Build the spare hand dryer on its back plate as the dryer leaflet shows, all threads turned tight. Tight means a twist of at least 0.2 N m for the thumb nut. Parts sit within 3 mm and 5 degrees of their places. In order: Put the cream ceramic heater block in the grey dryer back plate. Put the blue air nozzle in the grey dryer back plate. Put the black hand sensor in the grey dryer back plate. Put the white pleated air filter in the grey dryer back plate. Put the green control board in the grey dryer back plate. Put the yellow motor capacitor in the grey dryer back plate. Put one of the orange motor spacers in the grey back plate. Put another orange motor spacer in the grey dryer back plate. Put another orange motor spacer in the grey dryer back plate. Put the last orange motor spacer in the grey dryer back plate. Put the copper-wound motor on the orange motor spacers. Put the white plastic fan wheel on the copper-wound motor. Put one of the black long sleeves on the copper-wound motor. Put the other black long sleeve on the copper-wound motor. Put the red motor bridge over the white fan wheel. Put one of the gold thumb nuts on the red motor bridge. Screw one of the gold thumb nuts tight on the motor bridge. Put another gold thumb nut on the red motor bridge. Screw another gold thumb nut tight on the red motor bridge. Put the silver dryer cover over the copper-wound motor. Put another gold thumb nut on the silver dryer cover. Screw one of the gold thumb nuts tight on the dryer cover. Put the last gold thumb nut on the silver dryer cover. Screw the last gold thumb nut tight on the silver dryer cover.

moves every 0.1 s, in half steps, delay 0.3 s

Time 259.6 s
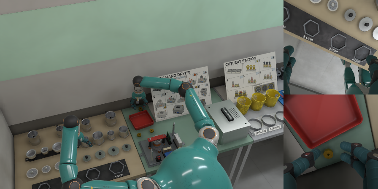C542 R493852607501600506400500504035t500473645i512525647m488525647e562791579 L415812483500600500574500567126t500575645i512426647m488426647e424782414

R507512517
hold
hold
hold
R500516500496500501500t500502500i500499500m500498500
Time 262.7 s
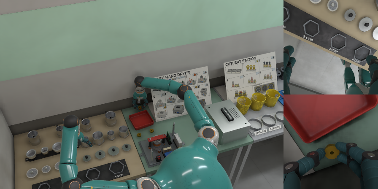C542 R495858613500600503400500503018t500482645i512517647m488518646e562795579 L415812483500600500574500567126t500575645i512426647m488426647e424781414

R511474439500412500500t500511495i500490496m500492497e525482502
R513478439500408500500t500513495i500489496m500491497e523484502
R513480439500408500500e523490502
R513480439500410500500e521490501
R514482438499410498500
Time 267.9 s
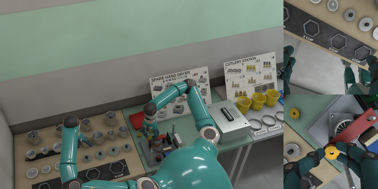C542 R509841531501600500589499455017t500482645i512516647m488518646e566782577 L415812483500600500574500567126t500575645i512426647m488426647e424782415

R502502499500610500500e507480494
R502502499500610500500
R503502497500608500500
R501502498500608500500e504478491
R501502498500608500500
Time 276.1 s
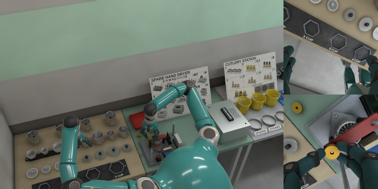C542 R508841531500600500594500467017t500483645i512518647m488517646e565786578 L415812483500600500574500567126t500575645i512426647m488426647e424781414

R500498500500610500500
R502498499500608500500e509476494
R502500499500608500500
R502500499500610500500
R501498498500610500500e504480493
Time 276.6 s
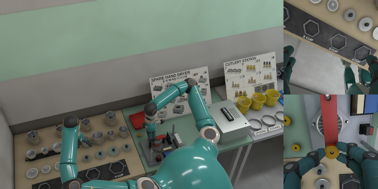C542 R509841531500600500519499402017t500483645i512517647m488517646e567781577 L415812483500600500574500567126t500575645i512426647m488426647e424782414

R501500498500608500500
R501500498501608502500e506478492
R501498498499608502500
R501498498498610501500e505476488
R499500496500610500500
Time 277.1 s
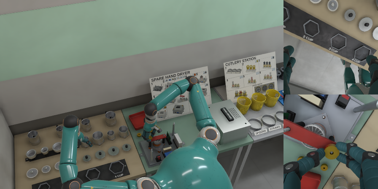C542 R509841531500600500425500433017t500482645i512517647m488517646e569775575 L415812483500600500574500567126t500575645i512426647m488426647e424782414

R499498496500610500500
R499498496500608500500e503476489
R499500496500608500500
R497500497500610500500
R497498497500608500500e500476485
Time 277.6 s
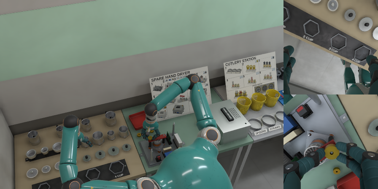C542 R509841531500600500405500531017t500482645i512517647m488517646e570769572 L415812483500600500574500567126t500575645i512426647m488426647e424781414

R497498497500608500500
R498500499501610502500e502474483
R498498499501610502500
R498498499500610500500e499474480
R496500499500602500500
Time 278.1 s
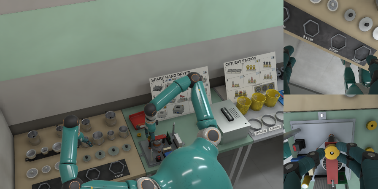C542 R509841530501600500477501597017t500482645i512517647m488517646e570763568 L415812483500600500574500567126t500575645i512426647m488426647e424782414

R498500499500562500500
hold
R498498501500504500500
R498498501500500500500
Rt500509496i500493497m500493498
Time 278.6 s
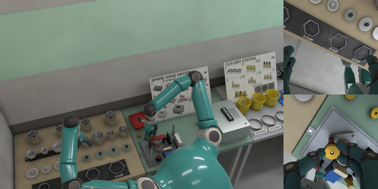C542 R509841530500600500554500584017t500483645i512517647m488517646e570757564 L415812483500600500574500567126t500575645i512426647m488426647e424782414

R498500499500494500500t500503499i500498499m500498499
R499500498500484500500t500499500i500501500m500501500
R500498500500448500500t500498500i500502500m500502500e502508508
R500500500500410500500t500496500i500502500m500503500
R502500499500392500500t500496500i500502500
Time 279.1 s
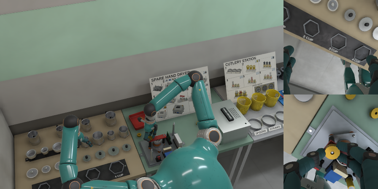C542 R509841530500600500552500586019t500483645i512519647m488519647e570757564 L415812483500600500574500567126t500575645i512426647m488426647e424782414

R502500501500392500500i500502500e500524516
R502500501500390500500
R502500499500390500500t500499500e500522515
R502500501500390500500
R501500502500392500500e499522513
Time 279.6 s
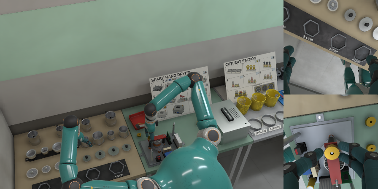C542 R509841530500600500468500595027t500478645i512522647m488522647e570762568 L415812483500600500574500567126t500575645i512426647m488426647e424781414

R501500502499390498500
R501500502500390500500e499520511
R501500502500392500500
R501500502500390500500
R498500501500390500500e496520509
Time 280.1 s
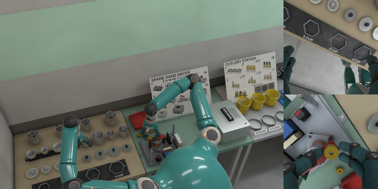C542 R509841530500600499404500529028t500477645i512522647m488522647e570769572 L415812483500600500574500567126t500575645i512426647m488426647e424781414

R499500502502390499500
R498500501502390499500
R500500500500390500500e496520507
R498500501500392500500
R498500501500390500500e495516505
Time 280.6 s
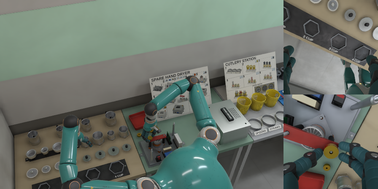C542 R509841531500600500434500425028t500477645i512522647m488522647e569774575 L415812483500600500574500567126t500575645i512426647m488426647e424781414

R498500501499390498500
R498500501502392499500
R498500499500390500500e493518504
R499500498500390500500
R499500498500392500500
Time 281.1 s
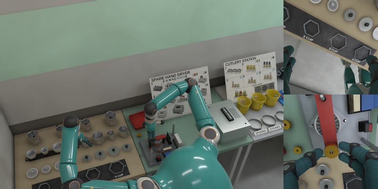C542 R509841531501600499532499405028t500477645i512522647m488522647e567780577 L415812483500600500574500567126t500575645i512426647m488426647e424781414

R499500498500390500500e495514503
R499500498500390500500
R499500498502392499500
R499500498500392500500
R500500500500398500500e497514503
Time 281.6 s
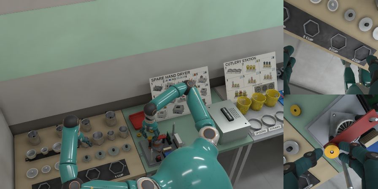C542 R508841530500600499598500480028t500477645i512522647m488522647e566785578 L415812483500600500574500567126t500575645i512426647m488426647e424782414

R502500499500436500500
R502500499500478500500
R500500500
hold
Rt500504500i500495500m500495500
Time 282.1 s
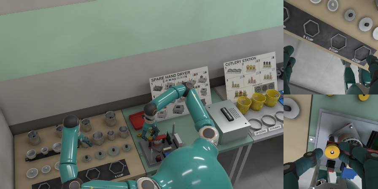C542 R508841530500600500583500556028t500477645i512522647m488522647e564789579 L415812483500600500574500567126t500575645i512426647m488426647e424781414

R500500500500506500500t500505500i500494500
R500500500500510500500t500505500i500494500m500495500
R500500500500510500500t500505500i500499500m500499500
R500500500500516500500t500502499i500497499m500497499
R500500500500552500500t500506498i500493498m500494498
R498500501500590500500t500510495i500490496m500490496
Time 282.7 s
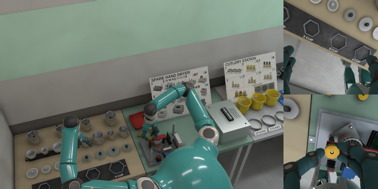C542 R508841530500600500584500554021t500481646i512519647m488519647e564789579 L415812483500600500574500567126t500575645i512426647m488426647e424781414

R498500501500606500500t500512495i500490496m500490496e505478495
R498500501500608500500i500489497m500490497
R501498502500610500500i500489497
R501500502500610500500e507478494
R500500500500608500500
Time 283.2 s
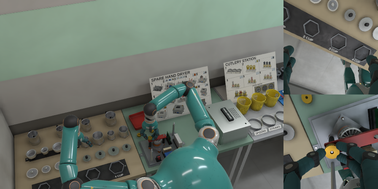C542 R508841530501600500600499497017t500483645i512517647m488517646e565787578 L415812483500600500574500567126t500575645i512426647m488426647e424782414

R500500500500608500500
R501500502500610500500e507480494
R500500500501610502500
R502500499501608502500
R500500500500608500500e506476492
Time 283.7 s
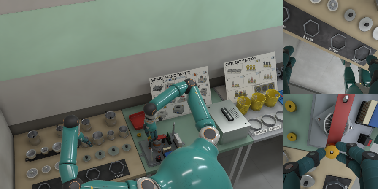C542 R509841531501600499548499412017t500482645i512517647m488517647e567782577 L415812483500600500574500567126t500575645i512426647m488426647e424782414

R500500500500610500500
R502500499500610500500
R502500499500610500500e504482493
R499500498500610500500
R499500498500608500500e503476489
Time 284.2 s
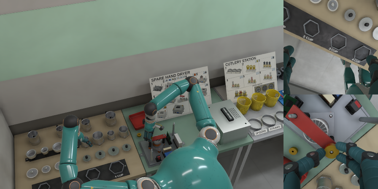C542 R509841531500600499458500409017t500482645i512517647m488517647e569776575 L415812483500600500574500567126t500575645i512426647m488426647e424781414

R499500498500608500500
R499500498500610500500
R499500498500610500500e503476489
R499500498500608500500
R499500498500608500500
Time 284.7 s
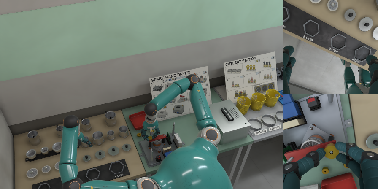C542 R509841531500600500400500500017t500482645i512516647m488517647e570770573 L415812483500600500574500567126t500575645i512426647m488426647e424782414

R499500498500610500500e502476485
R499500498500610500500
R498500499500608500500
R498500499500608500500e499474482
R498500499500608500500
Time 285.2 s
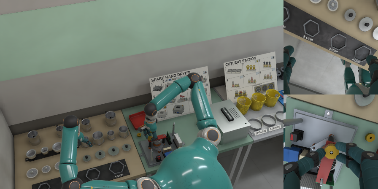C542 R509841530500600499449501586017t500482645i512516647m488517647e570764569 L415812483500600500574500567126t500575645i512426647m488426647e424781414

R498500499502602499500
R498500499500564500500
hold
hold
hold
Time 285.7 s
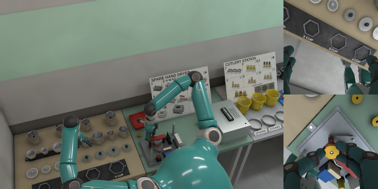C542 R509841530501600500546500589017t500482645i512516647m488517647e570758565 L415812483500600500574500567126t500575645i512426647m488426647e424781414

R499500498500496500500t500506498i500495498m500495498
R499500498500484500500t500499500i500499500m500499500
R499500498500450500500t500498500i500501500m500501500e499506504
R499500498500416500500t500497500i500502500m500503500
R500500500500400500500t500496500i500503500m500504500
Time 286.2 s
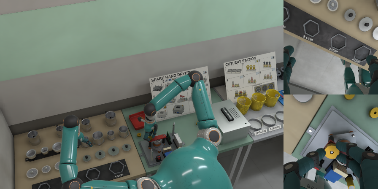C542 R509841530501600500553500585018t500482645i512517647m488517647e570757564 L415812483500600500574500567126t500575645i512426647m488426647e424781414

R502502499498396501500t500498500e503524518
R502502501498398501500
R502500501500398500500i500502499
R502500501500398500500t500499500i500501499e499520513
R501500502500398500500
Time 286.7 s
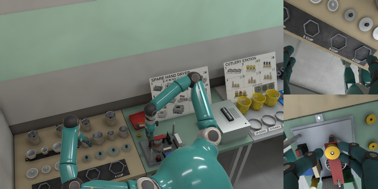C542 R509841530500600499483501599026t500478645i512521648m488521647e570762568 L415812483500600500574500567126t500575645i512426647m488426647e424782414

R501500502500398500500
R501500502500398500500e499520511
R501500502500398500500
R500500500500398500500
R500500500500396500500e496520509
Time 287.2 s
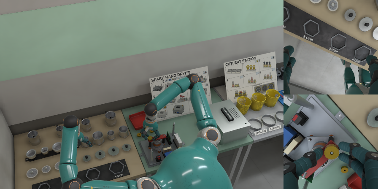C542 R509841530500600499405500532028t500477645i512522647m488522647e570768572 L415812483500600500574500567126t500575645i512426647m488426647e424781414

R499500502500396500500
R499500502500398500500e495516505
R498502501499398498500
R498500501500398500500
R498500501500398500500e496518507
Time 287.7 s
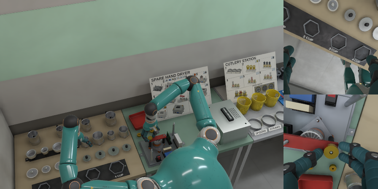C542 R509841531500600499420500440028t500477645i512522647m488522647e569774575 L415812483500600500574500567126t500575645i512426647m488426647e424781414

R500500500500398500500
R498500501500398500500e493516504
R498502501500398500500
R498500499500398500500e493516504
R499500498502398499500
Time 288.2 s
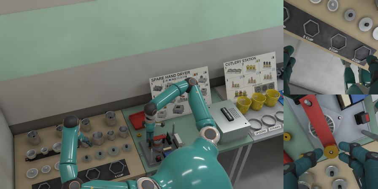C542 R509841531501600499505499400028t500477645i512522647m488522647e568779576 L415812483500600500574500567126t500575645i512426647m488426647e424781414

R499500498500398500500
R499500498500398500500e495516503
R499500498500398500500
R499500498500396500500e494512502
R500500500500398500500
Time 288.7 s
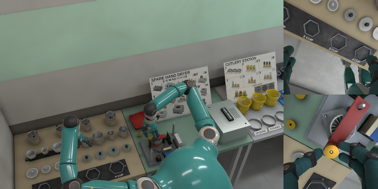C542 R508841530501600500585499448028t500477645i512522647m488522647e566784578 L415812483500600500574500567126t500575645i512426647m488426647e424782414

R500500500500398500500
R501502498500404500500
R499502498500440500500
R500500500e502494499
Re501492498
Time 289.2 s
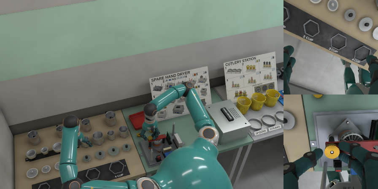C542 R508841530500600500591500541028t500477645i512522647m488522647e564789579 L415812483500600500574500567126t500575645i512426647m488426647e424782414

hold
R500500500500500500500
Rt500504500i500496500m500495499
R500500500500504500500i500495500m500494499
R500500500500508500500t500504500i500495500m500494500
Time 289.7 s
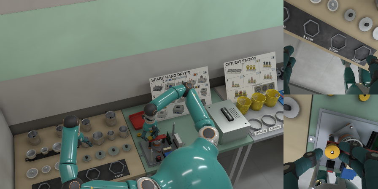C542 R508841530500600500583500556028t500477645i512522647m488522647e564790579 L415812483500600500574500567126t500575645i512426647m488426647e424781414

R500500500500510500500t500504500i500498500m500501500
R500500500500518500500t500502501i500500499m500501500
R500500500500552500500t500503499i500496499m500495499
R498500501500590500500t500507497i500492498m500491498
R499500502501606502500i500492498m500492498e507480496
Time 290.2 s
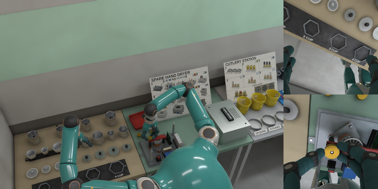C542 R508841530500600500586500550020t500481646i512519647m488519647e564790579 L415812483500600500574500567126t500575645i512426647m488426647e424781414

R501500502501608502500t500508497
R501500502500610500500t500509496i500492497m500493497e507476494
R501500502500610500500t500510496i500492497m500492497
R501500502500610500500t500511496i500491497
R501500502500608500500e507480496
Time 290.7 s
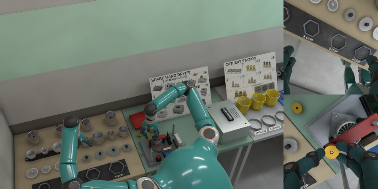C542 R508841531500600500594500467018t500482645i512517647m488517647e565786578 L415812483500600500574500567126t500575645i512426647m488426647e424782414

R502500501501608502500
R502500499501608502500
R502500499500610500500e507480494
R502500499500608500500
R502498499500608500500
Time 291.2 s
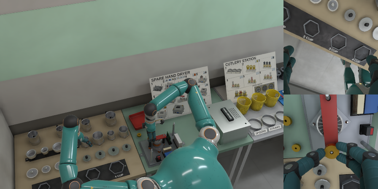C542 R509841531500600500519500402018t500482645i512517646m488517646e567781577 L415812483500600500574500567126t500575645i512426647m488426647e424781414

R502500499500608500500e506476492
R501500498501610502500
R501500498501610502500
R501500498500610500500e504480491
R501500498500608500500
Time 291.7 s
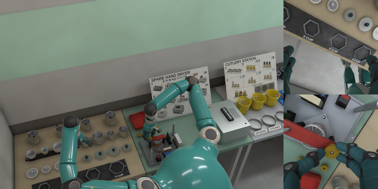C542 R509841531501600500426501433018t500482645i512517646m488517646e568775575 L415812483500600500574500567126t500575645i512426647m488426647e424781414

R501500496501608502500
R499500496501608502500e503474487
R499500496500608500500
R499500496500610500500
R497500497501610502500e503476487
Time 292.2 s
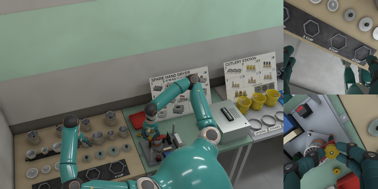C542 R509841531500600500405500530018t500482645i512517646m488517646e569770573 L415812483500600500574500567126t500575645i512426647m488426647e424782414

R497500497501610502500
R498500499500608500500
R498500499498608501500e502474483
R498500499501608502500
R498500499501602502500
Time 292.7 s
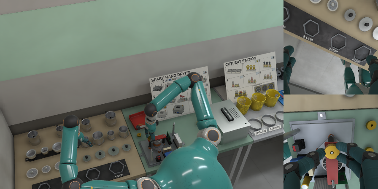C542 R509841530500600500478500598017t500482645i512517646m488517646e570763569 L415812483500600500574500567126t500575645i512426647m488426647e424782414

R498500499500562500500
R498500501500522500500
hold
hold
R498500499500494500500t500508497i500493498m500494498
